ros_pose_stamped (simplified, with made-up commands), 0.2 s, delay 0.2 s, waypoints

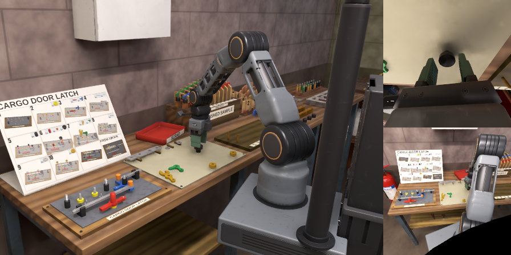R 445 -266 44, 1 0 -100, 0 -100 0, 47. Base. Camera -83 941 562, 40 -86 -33, -90 -43 3
pose: {position: {x: 0.4448, y: -0.2656, z: 0.0444}, orientation: {x: -1.000, y: -0.002, z: -0.004, w: 0.001}}
gripper: {position: 0.0469}
base: {forward: 0.0000, left: 0.0000, turn_left: 0.000}

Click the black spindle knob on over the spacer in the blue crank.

pose: {position: {x: 0.4444, y: -0.2649, z: 0.0265}, orientation: {x: -1.000, y: -0.002, z: -0.004, w: 0.001}}
